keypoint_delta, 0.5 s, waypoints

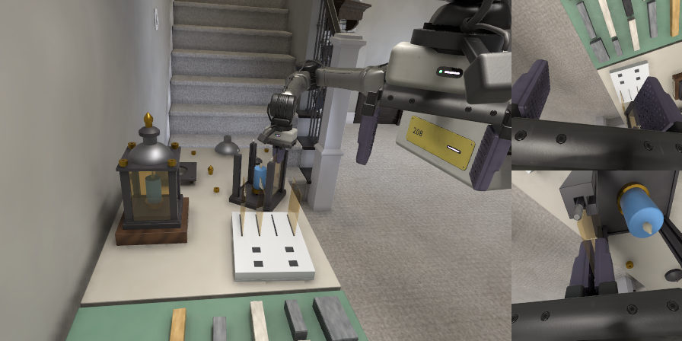R 103 429 1006, 0 100 1, -90 0 43, 3. L 171 120 301, 0 100 0, -91 0 42, 94. Base. Camera 603, 3 43 90, 100 -7 0

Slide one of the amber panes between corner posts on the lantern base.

R500520500495500502504500499 L500500500
